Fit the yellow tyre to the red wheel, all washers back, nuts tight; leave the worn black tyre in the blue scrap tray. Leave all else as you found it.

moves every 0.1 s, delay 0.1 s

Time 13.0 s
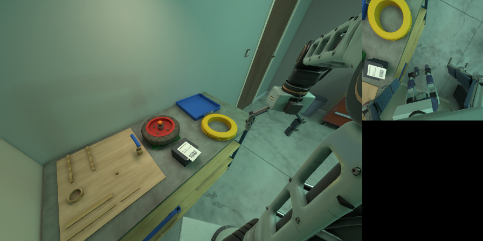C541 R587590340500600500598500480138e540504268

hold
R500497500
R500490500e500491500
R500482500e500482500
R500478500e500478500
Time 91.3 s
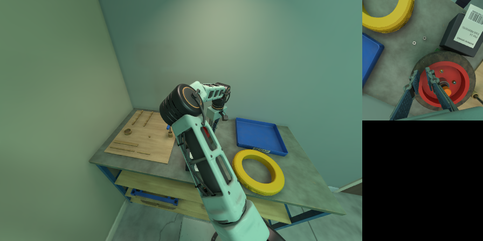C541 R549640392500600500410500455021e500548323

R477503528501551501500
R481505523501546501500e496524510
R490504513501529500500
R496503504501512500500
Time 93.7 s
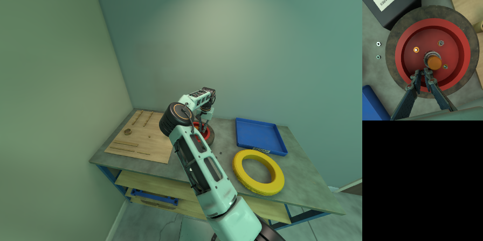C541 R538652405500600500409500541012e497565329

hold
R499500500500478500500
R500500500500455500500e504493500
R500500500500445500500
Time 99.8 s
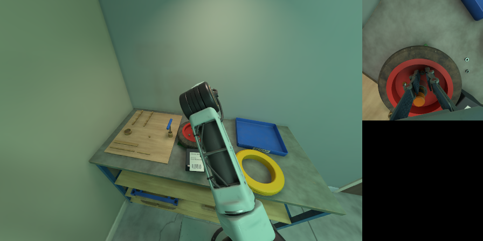C541 R539652405500600500563500422019e513548328

R500500500501556500500
R500500500500556501500e487511501
R500500500500556501500
R500501500500556500500
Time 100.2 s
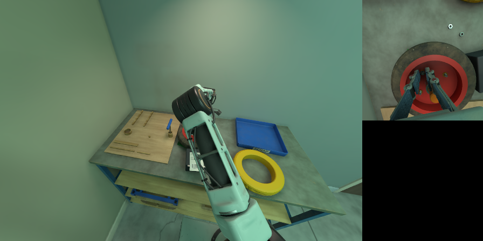C541 R539652405500600500485500401019e508551329

R500500500500556500500
R500500500501556500500e489510500
R500500500501556500500
R500501500500556500500e488516501
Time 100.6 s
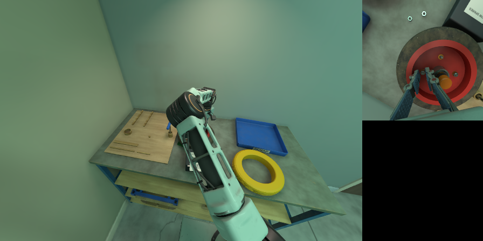C541 R539652405500600500416500445019e503556329

R501500500500552501500
R500501500500532500500
R500500500500512500500
R500500500500502500500
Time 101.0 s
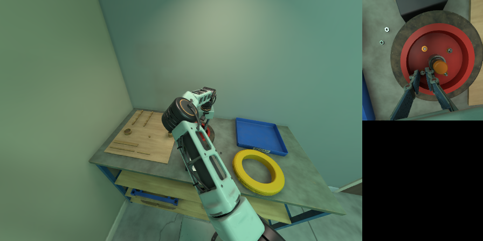C541 R539652405500600500401500511019e500560329

hold
R500500500500499500495
hold
R500500500500495500482e498502500
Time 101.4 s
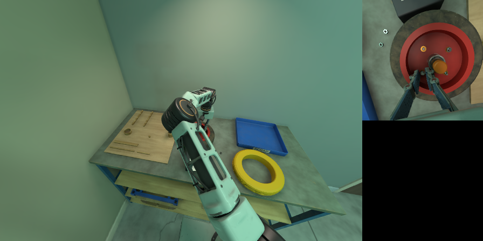C541 R539652405500600500401500513018e500560329

R500500500500475500500e501498500
R500500500500455500500
R500500500500446500500
R500500500500445499500e507490499
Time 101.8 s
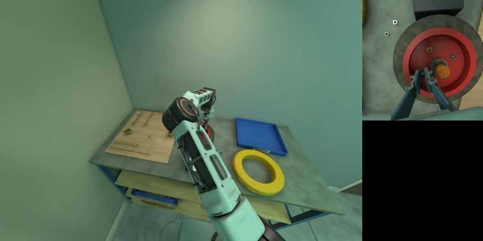C541 R539652405500600500403500478012e501559329

R500500500500444499500
R500500500500444500500
R501500500500444500500e510491500
R500500500500445500500
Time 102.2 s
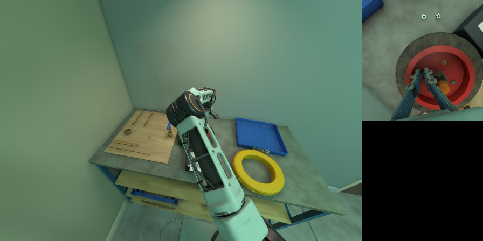C541 R539652405500600500451500413012e505554329

R500500500499444499500
R500500500499445499500
R500500500500444499500
R500500500500444500500e511492499
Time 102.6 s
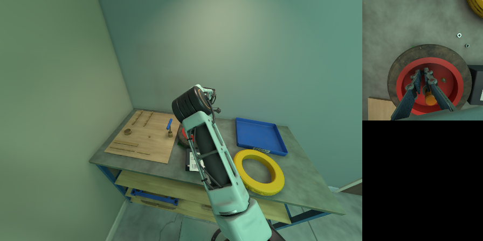C541 R539652405500600500531500405012e510550328

R500500500499445500500
R500500500499444499500
R501500500499444499500
R501500500500444500500
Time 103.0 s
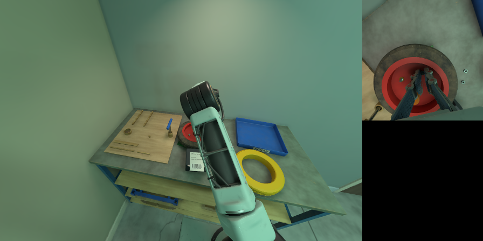C541 R539652405500600500592500460012e515546328

R501500500500445500500e512494500
R500500500500445499500
R500500500500444499500
R500500500500443499500
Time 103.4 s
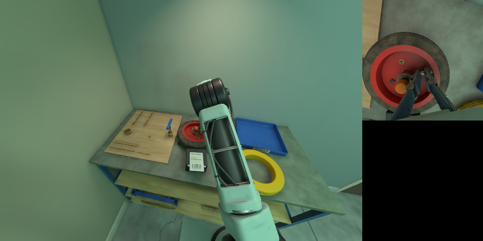C541 R539652405500600501592500540012e521543328

R501500500500444499500
R501500500499444499500
R501500500499444499500e513497500
R500500500500444500500
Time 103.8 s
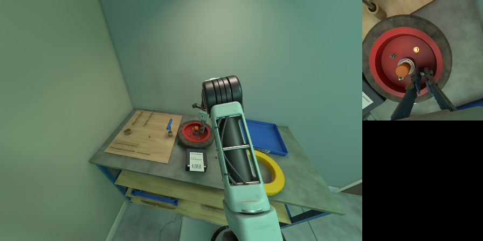C541 R539652405500600500531500595012e528541328

R501500500500444500500
R501500500500444499500
R501500500500444499500e513499500
R500500500500445499500
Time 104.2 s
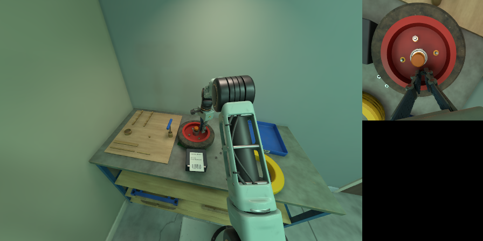C541 R539652405500600500450500586012e535540328

R500500500500444499500
R500500499500448500500
R501500500500467500500e516501500
hold
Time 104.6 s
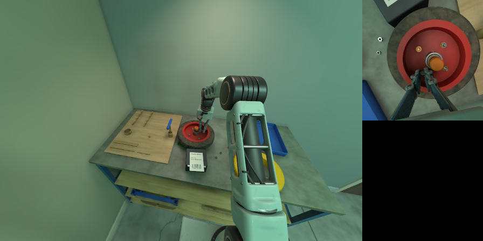C541 R539652405500600501403500523012e542540327

hold
hold
R500500500500501500510
R500500500500506500507e504501501
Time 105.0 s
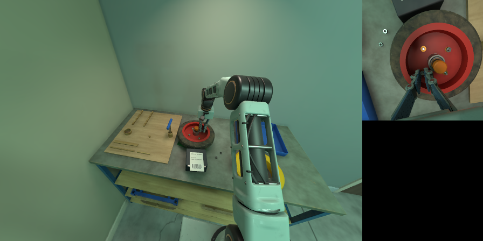C541 R539652405500600501401500513012e544540327

R500500500500525500500
R500500500500544500500
R499500500500553500500
R499500500500556500500
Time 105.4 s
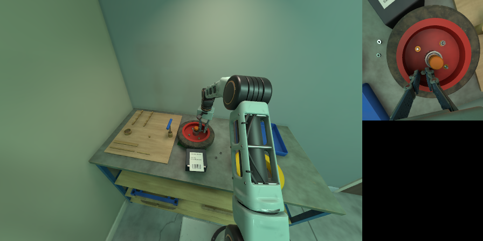C541 R539652405500600501411500546019e543540327

R500500500500556501500
R500499500500556501500
R500500500500555500500
R499500500500555500500
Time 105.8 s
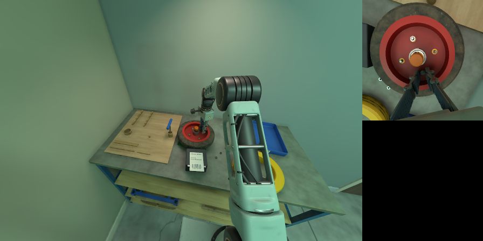C541 R539652405500600500476500597019e537540327

R500500500500556500500
R500500500500556500500
R500500500500555501500
R500501500500556501500e483504500
